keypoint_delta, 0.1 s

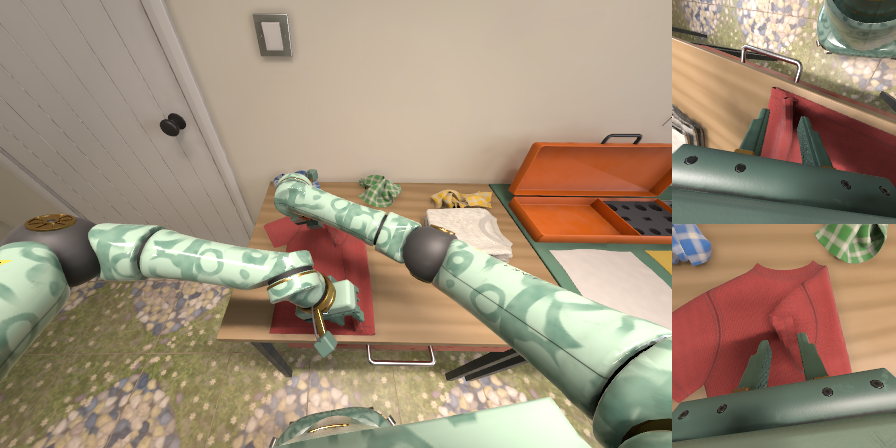R -34 490 457, 26 85 45, 96 -29 0, 34. L 30 493 173, 47 88 1, -88 47 0, 36. Base. Head -8 48. Camera 1348, 0 74 67, 100 0 0

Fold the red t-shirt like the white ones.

R502491498490503497499503497 L501490500490502499492507499
